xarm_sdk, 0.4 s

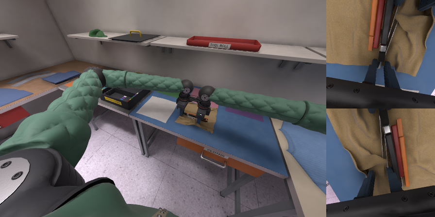R 676 22 780, 0 0 -100, 100 -3 0, 29. L 707 145 776, 0 0 -100, -100 8 0, 17. Base. Camera 141 36 1307, 69 31 -66, 41 -91 0
right.set_servo_cartesian([676.4, 22.4, 780.1, -180.0, 0.0, 88.3])
right.set_gripper_position(224)
left.set_servo_cartesian([707.1, 144.8, 776.5, 179.8, 0.0, -94.8])
left.set_gripper_position(131)
base.move(0.0, 0.0, 0.0)

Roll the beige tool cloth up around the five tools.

right.set_servo_cartesian([676.5, 22.3, 779.9, -180.0, -0.1, 88.3])
left.set_servo_cartesian([707.0, 145.4, 776.1, 179.8, 0.0, -94.8])
left.set_gripper_position(108)
base.move(0.0, -0.1, 0.0)
